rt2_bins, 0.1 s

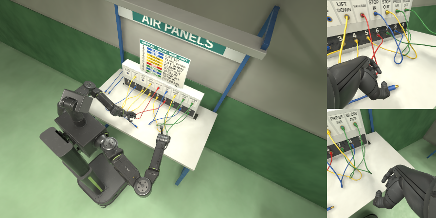R 395 -375 1051, 9 62 -78, 65 -63 -42, 14, tips 14 21 91, 14 58 91, 6 37 63, -8 34 56, -17 33 50. L 435 -48 889, -3 -55 -83, -100 -5 7, 14, tips 14 -21 91, 14 -58 92, 5 -37 62, -8 -34 56, -18 -33 50. Base. Camera -126 -641 2212, 51 29 -81, 61 -79 10

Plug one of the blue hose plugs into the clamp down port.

0 128 128 128 128 128 128 210 128 128 128 128 128 128 128 128 128 128 128 128 128 128 128 128 129 120 128 125 123 212 128 128 128 128 128 128 128 128 128 128 128 128 128 128 128 128 128 128
